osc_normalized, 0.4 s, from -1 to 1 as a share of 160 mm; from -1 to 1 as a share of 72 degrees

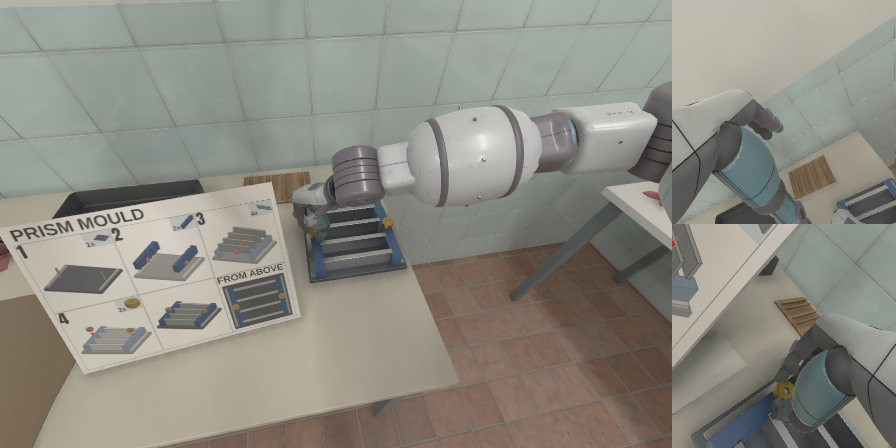R 623 -43 74, -1 1 -100, 88 48 -1, 19, tips 20 36 153, 30 76 154, 5 75 155. L 665 -72 588, 0 0 -100, -100 0 0, 119, tips 22 14 152, 30 -130 154, 6 -130 154. Base. Head -11 49. Camera 204 -16 575, 65 -13 -75, -20 -98 0

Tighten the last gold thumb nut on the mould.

[0.004, -0.001, 0.000, 0.003, -0.007, -0.232, 0.92, 0.000, 0.000, 0.000, 0.000, 0.000, 0.000, 0.000, 0.000, 0.000, 0.000, 0.000, 0.000, 0.000, 0.000, 0.000, -1.00, 0.000, 0.000, 0.000, 0.000, 0.000, 0.000, 0.000, 0.000, 0.000, 0.000, 0.000, 0.000, 0.000, 0.000]
